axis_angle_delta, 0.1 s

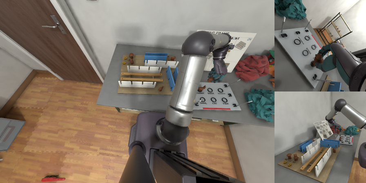R 450 -311 130, -13 4 -99, -87 -48 10, 25, tips 15 27 124, 24 67 125, 6 67 125, -10 43 56, -22 42 51. Base. Camera 4 162 671, 44 6 -90, 14 -99 0

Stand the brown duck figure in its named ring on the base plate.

position: -2.0 -4.7 -4.9; rotation: 0.02 0.04 -1.00 17.5; gripper: 1.0; thumb: 0.1 1.5 -0.4; index: -0.1 -0.6 -0.1; middle: 0.0 -0.9 -0.3; ring: 0.0 0.0 0.0; little: 0.1 -0.1 0.1
base: 0.0 0.0 0.0
